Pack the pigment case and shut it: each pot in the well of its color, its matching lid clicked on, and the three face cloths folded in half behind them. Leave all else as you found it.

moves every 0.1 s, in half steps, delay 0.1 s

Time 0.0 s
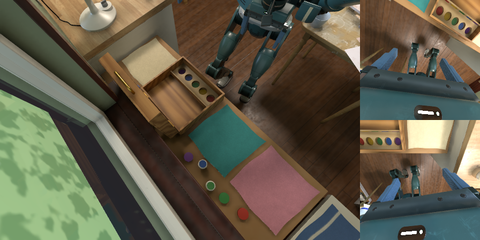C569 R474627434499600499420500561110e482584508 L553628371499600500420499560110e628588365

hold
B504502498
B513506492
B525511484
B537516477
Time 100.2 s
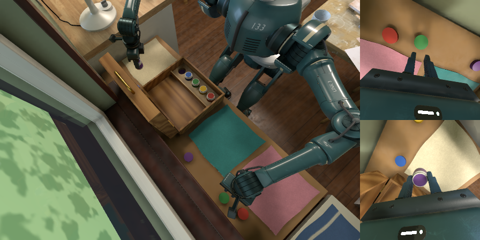C569 R429677394485599500501500600036e452614466 L527694243489598487424500565022e599625285

R568482514500532500500
R567486509499532498500e509480506
R568490506499532498500
R565492503500532500500
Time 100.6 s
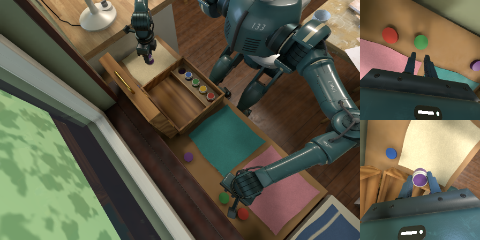C569 R444674396486599503526500597036e454610468 L527694243489598487424500565022e599625285

R567494502500534500500
R567496499500534500500
R567498499502532499500
R567498499502532499500
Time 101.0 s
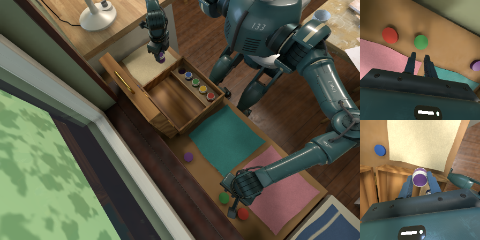C569 R458673396487599507549500587036e455606466 L527694243489598487424500565022e599625285

R566500498500534500500e509474473
R565504496500532500500e508474471
R558514496499530498500e505482471
R549526498499526498500
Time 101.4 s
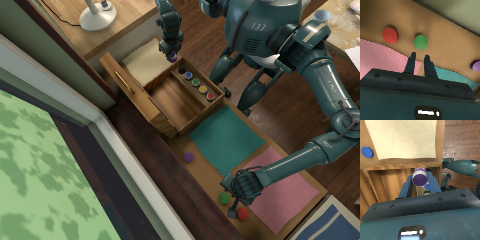C569 R473673395489599510568500573036e456601460 L527694243489598487424500565022e599625285

R537544499500516500500
R524558499500504500500
R512554499
R506542501
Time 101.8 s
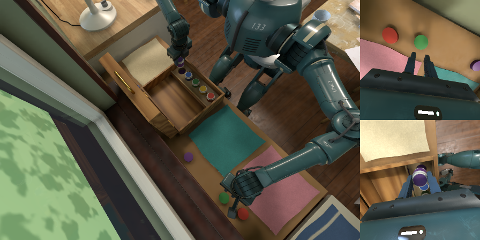C569 R480684395491599511575500566036e455601453 L527694243489598487424500565022e599625285

R503524500
hold
hold
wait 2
R499508498
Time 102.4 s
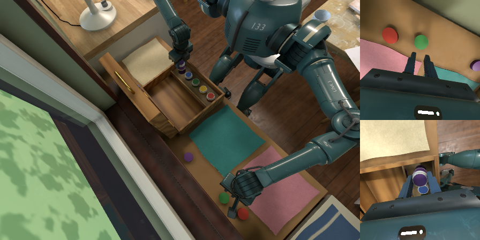C569 R480688395491599510575500566036e454604450 L527694243489598487424500565022e599625285

R499516498
R499522498
R502522499e499504488
R500520500e500502490
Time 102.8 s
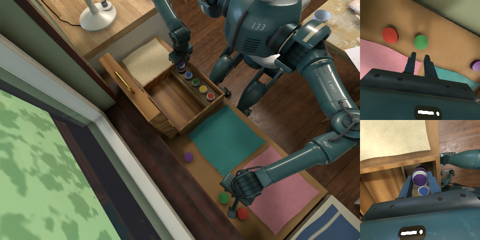C569 R480691395491599511575500566036e453605449 L527694243489598487424500565022e599625285

R500516500
R500510500
hold
hold
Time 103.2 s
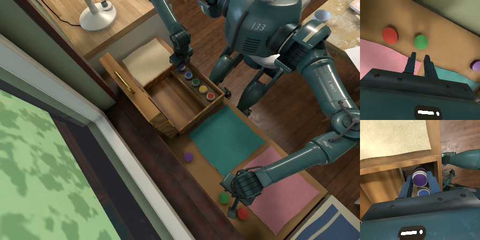C569 R480695395491599511575500566036e453606447 L527694243489598487424500565022e599625285

R500504500
R500510500
R500512500
R500512500
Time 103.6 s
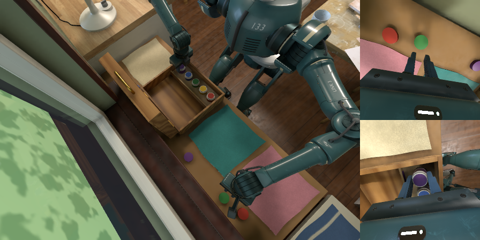C569 R480696395491599511575500566036e453607447 L527694243489598487424500565022e599625285

R500512500
R500512500
hold
hold
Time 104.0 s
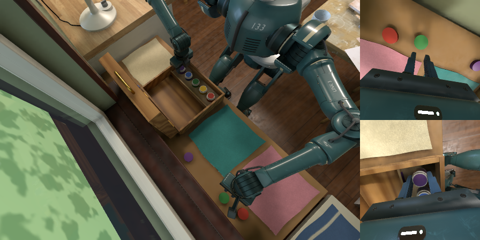C569 R480699395491599511575500566036e452608446 L527694243489598487424500565022e599625285

hold
R500500500500500500510
R500500500500500500507
hold
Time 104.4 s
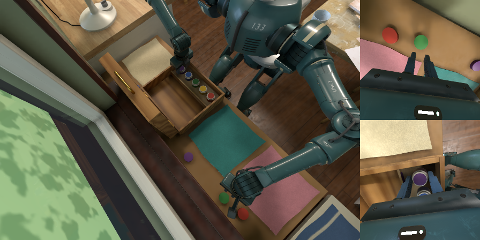C569 R480699395491599511575500566044e452608446 L527694243489598487424500565022e599625285

hold
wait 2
R500488500
R500476500
R500466500
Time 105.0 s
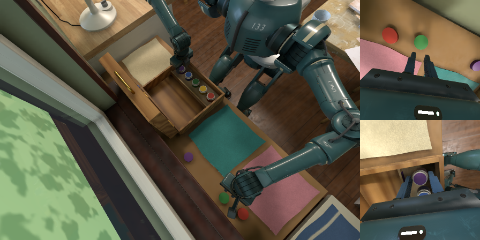C569 R480697395491599511575500566043e452608446 L527694243489598487424500565022e599625285

R499460498
R499458498
R500460500
R500474500
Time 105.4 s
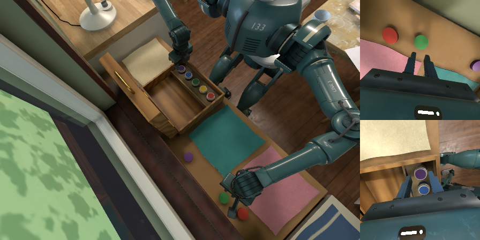C569 R480688395491599510575500566043e454604450 L527694243489598487424500565022e599625285

hold
hold
hold
R488480501500492500540e505490516
R474460502500482500540e507488532
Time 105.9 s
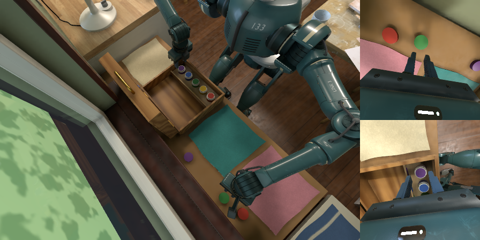C569 R480686395491599510575500566043e454603451 L527694243489598487424500565022e599625285

R461458502500476500540e503496540
R454470502500472500538e501504537
R457482500500468500500
R463492501500468500500
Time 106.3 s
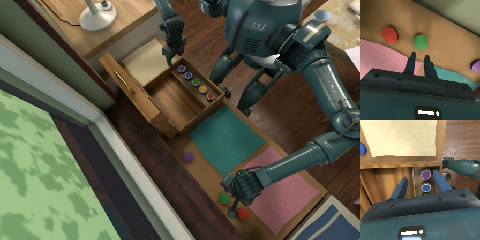C569 R472678395489599508563500578070e455602458 L527694243489598487424500565022e599625285

R464500499500468500500
R462504499500468500500
R459504499500468500500
R459504499500468500500
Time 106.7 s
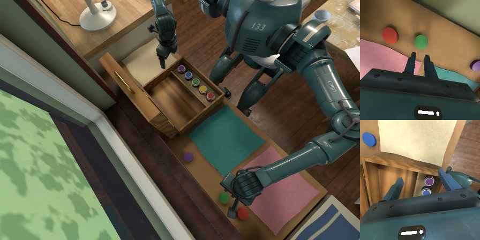C569 R464678395488599505542500591090e454606463 L527694243489598487424500565022e599625285

R460504500501466502500
R460506500501466502500
R459504499500468500500
R459504499500468500500e500508513
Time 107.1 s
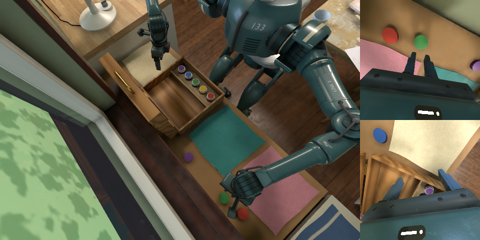C569 R455679395486599502517500598090e453610467 L527694243489598487424500565022e599625285

R459504499500468500500
R459506499500468500500
R460508497500468500500
R462506496500468500500
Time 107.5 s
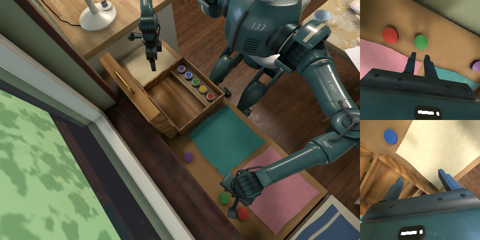C569 R446680395486599499493500600090e453612469 L527694243489598487424500565022e599625285

R465506497500468500500
R466508495500466500500
R467510493500466500500
R466512491500468500500
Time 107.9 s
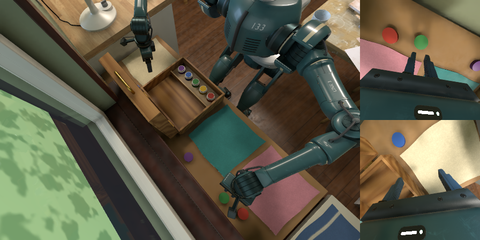C569 R438681394487599496469500595090e452615470 L527694243489598487424500565022e599625285

R459518486500472500500
R451526479500476500500e492504473
R447538470500480500500
R447546460498484501500
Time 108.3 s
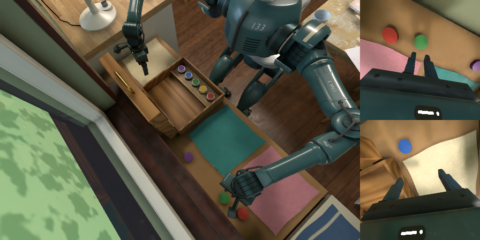C569 R429685391488599493449500586090e451617467 L527694243489598487424500565022e599625285

R455550457498486501500
R461546459500486500500
R470538467500490500500
R479528476498492501500
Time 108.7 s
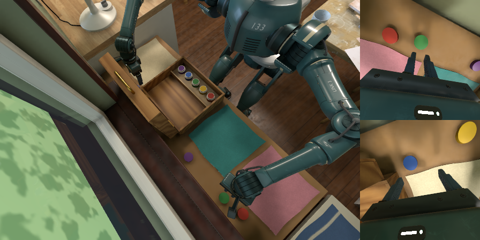C569 R418695383489599492439500579090e448622456 L527694243489598487424500565022e599625285

R489516486
hold
hold
hold
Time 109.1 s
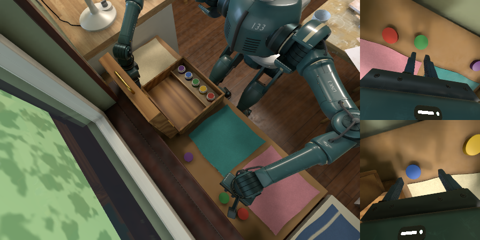C569 R415699379489599491436500577090e447625451 L527694243489598487424500565022e599625285

hold
R496510498
R494520495
R494526495
R494524495
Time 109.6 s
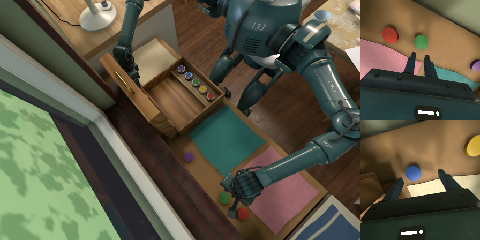C569 R415701379489599491436500577090e447626450 L527694243489598487424500565022e599625285

R494520495
R496516495
R498510497
hold
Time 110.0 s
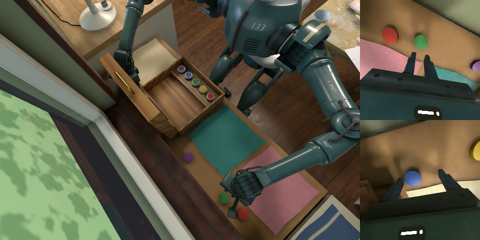C569 R413706378489599491436500577090e446628448 L527694243489598487424500565022e599625285

hold
hold
R500500500500500500460
R500500500500500500460
R500500500500500500460
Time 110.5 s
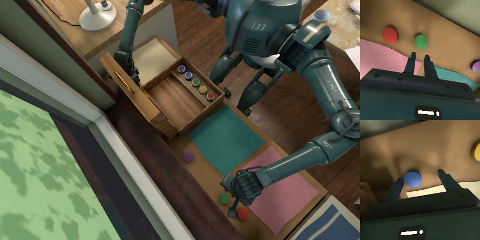C569 R413706378489599491436500577086e446628448 L527694243489598487424500565022e599625285

R501500502500500500460
R501500502500500500461
hold
hold
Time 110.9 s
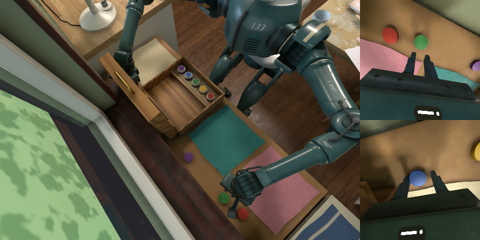C569 R413706378489599491436500577050e446628448 L527694243489598487424500565022e599625285

hold
hold
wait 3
R502478503
R506456508
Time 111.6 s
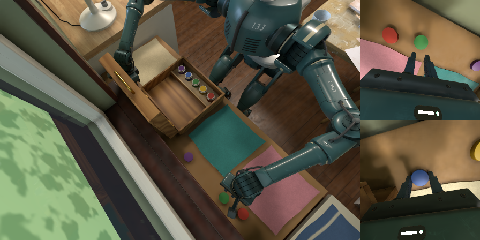C569 R413706378489599491436500577042e446628448 L527694243489598487424500565022e599625285

R512446513
R516448515e507468525
R526452521502496499500
R541454527502492499500
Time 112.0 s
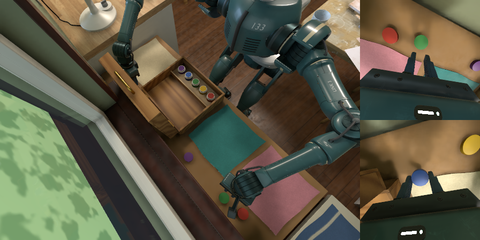C569 R416696380489599491436500577042e447623453 L527694243489598487424500565022e599625285

R554454535500488500500
R562454538500486500500
R568458536502486499500
R573462533502486499500
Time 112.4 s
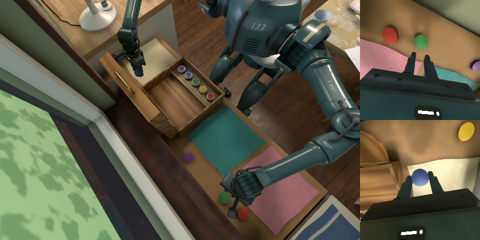C569 R427686387489599490430500572042e450618464 L527694243489598487424500565022e599625285

R578466524500482497500e514486535
R579472515500478497500e511486524
R581482504502474499500e507488512
R582488496500468500500e503490500
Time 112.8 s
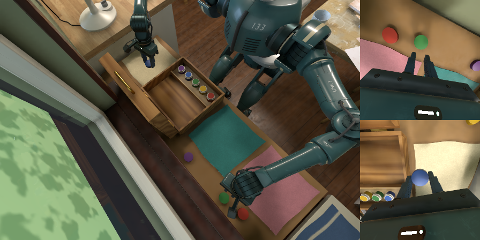C569 R443678392491599489421500562042e453616473 L527694243489598487424500565022e599625285

R584494489502466499500e499490488
R586498485500466497500e499486478
R587502482500466497500
R587500482499466498500
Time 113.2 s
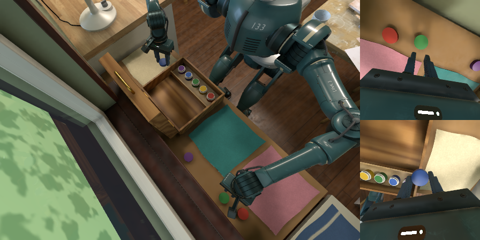C569 R462677390494599488409500541042e453613470 L527694243489598487424500565022e599625285

R585502483499466498500
R580506482500468500500
R568520484500476500500e499486448
R554534485499486498500e498492451
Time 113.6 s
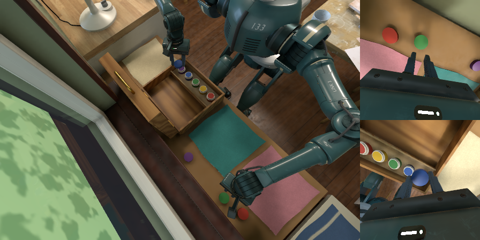C569 R480677386497599486401499516042e452610461 L527694243489598487424500565022e599625285

R534540489
R521536491500498500500
R509522496
hold
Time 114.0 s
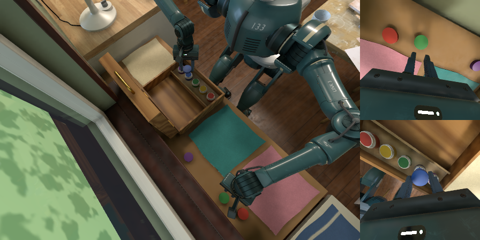C569 R489685383498599486400500510042e451610452 L527694243489598487424500565022e599625285

hold
R500500500
R500502500
R501510502
R501518504
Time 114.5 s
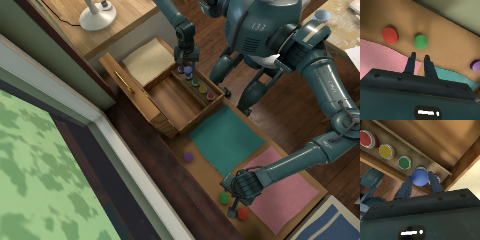C569 R489686383498599486400500510042e451610451 L527694243489598487424500565022e599625285

R501520504
R500520503
R500518500
R500516500
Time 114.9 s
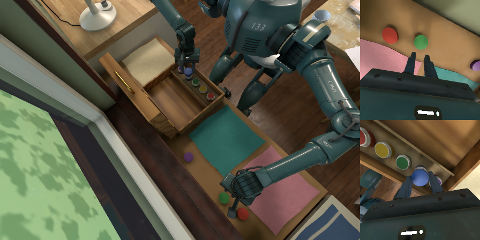C569 R489690384498599486400500510042e450612450 L527694243489598487424500565022e599625285

R500512500
R500510500
R500510500
R500510500
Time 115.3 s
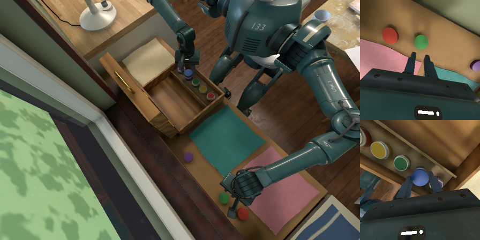C569 R489693384498599486400500510042e450614449 L527694243489598487424500565022e599625285

R500508500
R501506502
hold
R500502500
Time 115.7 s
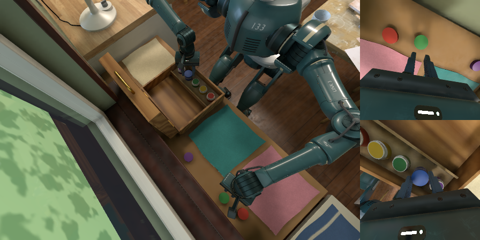C569 R489695384498599486400500510042e450615449 L527694243489598487424500565022e599625285

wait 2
R500502500
R500504500
R500506500
R500508500
R500510500
R500512500
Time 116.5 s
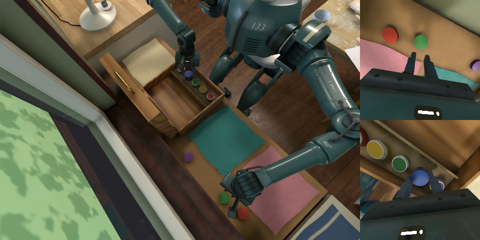C569 R489695384498599486400499510042e449615449 L527694243489598487424500565022e599625285

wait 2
R500506500
R500502500
R500498500 L500500500
R500494500
R500492500
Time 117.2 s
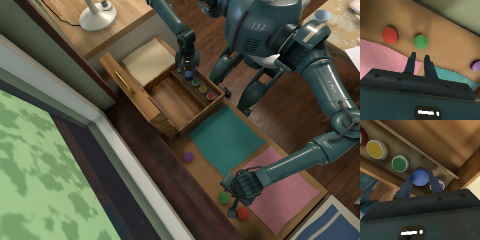C569 R489696384498599486400500510042e449615449 L527694243489598487424500565022e599625285

R500494500
hold
R500498500
hold
hold
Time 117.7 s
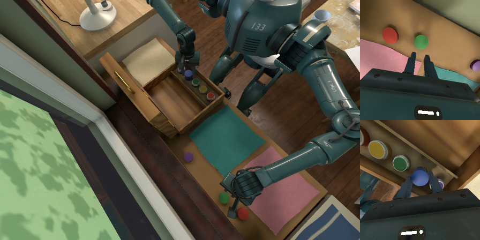C569 R489694384498599486400500510042e450615449 L527694243489598487424500565022e599625285

R500502500
R500506500
R500508500
R500506500e500498497
Re502496499
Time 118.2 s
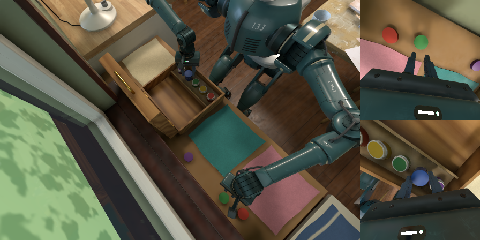C569 R489695384498599486400500510042e449615449 L527694243489598487424500565022e599625285

hold
hold
hold
R500500500499500498510
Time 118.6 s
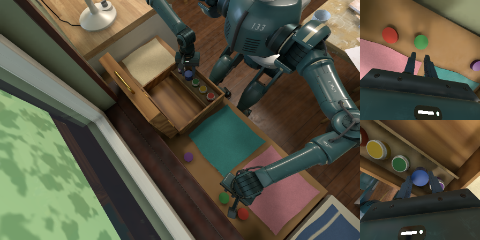C569 R489696384498599486400500510042e450615448 L527694243489598487424500565022e599625285

R500500500499500498505
hold
hold
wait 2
R499486498
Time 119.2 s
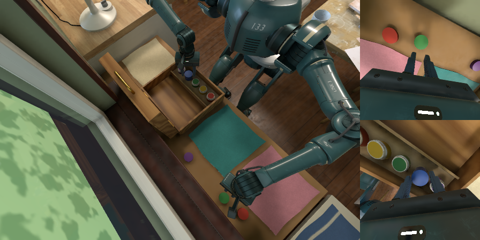C569 R489696384499599486400500510047e450615449 L527694243489598487424500565022e599625285

R499468498
R500454500
R500452500
R500470500
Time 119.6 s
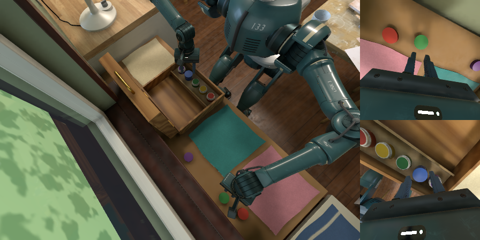C569 R489688384499599486400500510047e450612451 L527694243489598487424500565022e599625285

hold
hold
R487480502501506502511e506486511
R472458503501512502500e508482527
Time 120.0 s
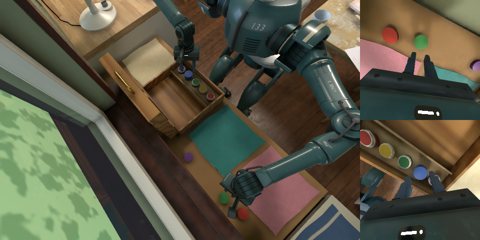C569 R489685384499599486401500510047e451611452 L527694243489598487424500565022e599625285

R453456508500518500500e507492545
R437468513500522500500e503504553
R423486518500526500500e503512550
R416498518500528500500
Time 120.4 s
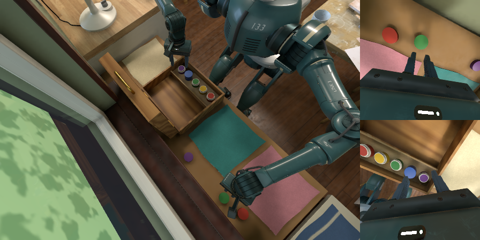C569 R477677386496599486403500525058e452609461 L527694243489598487424500565022e599625285

R415504520500528500500
R415506520501528502500
R416506518501528502500
R416506518501528502500
